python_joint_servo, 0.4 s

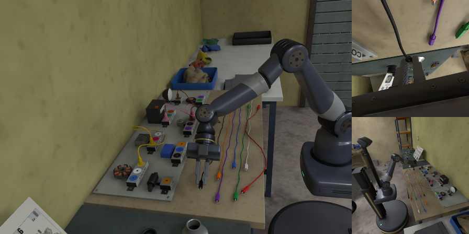R joints -25 43 72 52 55 81, 536 376 57, 1 72 -70, -99 -7 -9, 12. Torso joints 392. Base. Camera 372 1089 684, 26 -85 -46, -96 -24 -11
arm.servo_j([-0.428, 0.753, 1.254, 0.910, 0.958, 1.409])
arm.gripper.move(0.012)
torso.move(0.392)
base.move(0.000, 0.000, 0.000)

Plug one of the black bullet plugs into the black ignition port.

arm.servo_j([-0.439, 0.706, 1.126, 0.655, 1.071, 1.401])
arm.gripper.move(0.000)
